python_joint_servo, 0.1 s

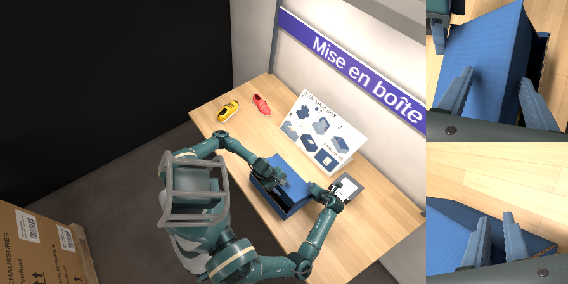R joints 48 24 -40 69 -101 68 -7, 601 -89 103, 23 69 -69, 51 -69 -52, 16. L joints 60 20 -65 115 -130 83 -10, 436 -48 195, 37 -45 -82, -92 -7 -38, 54. Torso joints 422. Base. Camera 27 -309 1352, 19 49 -85, 86 -50 -10
right.servo_j([0.840, 0.411, -0.696, 1.197, -1.759, 1.180, -0.116])
right.gripper.move(0.016)
left.servo_j([1.046, 0.356, -1.133, 2.005, -2.272, 1.441, -0.176])
left.gripper.move(0.054)
torso.move(0.422)
base.move(0.000, 0.000, 0.000)

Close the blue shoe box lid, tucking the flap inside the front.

right.servo_j([0.841, 0.410, -0.696, 1.195, -1.758, 1.182, -0.118])
left.servo_j([1.047, 0.355, -1.135, 2.000, -2.275, 1.440, -0.178])
left.gripper.move(0.053)
